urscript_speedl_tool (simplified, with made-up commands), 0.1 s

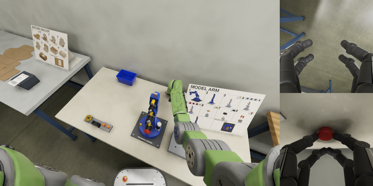R 272 774 599, 20 87 46, -92 0 40, 27, tips 18 -23 146, 18 20 146, -18 6 146, -18 -5 145. L -603 595 74, 1 100 0, 1 0 -100, 58, tips 18 37 146, 18 -37 147, -18 -37 147, -18 37 147. Base. Head 0 52. Camera 798, 0 79 61, 100 0 0

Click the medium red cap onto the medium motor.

right: speedl(in_tool([0.000, 0.000, 0.000, 0.00, 0.00, 0.00]), a=5)
right: rq_move(233)
right: set_thumb([0.000, 0.000, 0.000])
right: set_index([0.000, 0.011, 0.011])
right: set_middle([0.000, 0.009, 0.012])
right: set_ring([0.000, -0.009, 0.012])
left: speedl(in_tool([0.000, 0.000, 0.000, 0.00, 0.00, 0.00]), a=5)
left: rq_move(137)
left: set_thumb([0.000, 0.000, 0.000])
left: set_index([0.000, 0.000, 0.000])
left: set_middle([0.000, 0.000, 0.000])
left: set_ring([0.000, 0.000, 0.000])
set_base([0.000, 0.000, 0.00])
set_head([0.00, 0.00])
